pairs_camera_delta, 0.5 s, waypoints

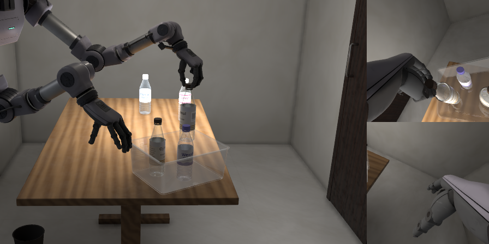R -219 63 1420, -4 95 32, 96 12 -25, 96, tips 15 -12 123, 26 105 124, 5 106 125, -16 106 122, -40 102 103. L 26 -149 1876, -4 95 32, -86 -19 48, 24, tips 15 -23 125, 22 -61 126, 5 -62 126, -12 -42 56, -28 -40 51. Base. Camera 826, 4 -95 -32

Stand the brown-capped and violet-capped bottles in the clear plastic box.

R: position x=+0 y=+0 z=+0 | L: position x=-5 y=+97 z=+32 rotation rx=+0.5 ry=+0.0 rz=+0.0 grip=-15 thumb thumb_x=+0 thumb_y=-13 thumb_z=-2 index index_x=+0 index_y=+7 index_z=-2 middle middle_x=+0 middle_y=+8 middle_z=-3 ring ring_x=+0 ring_y=+0 ring_z=+0 little little_x=+0 little_y=+1 little_z=+0 | base forward=+0 left=+0 turn_left=+0.0
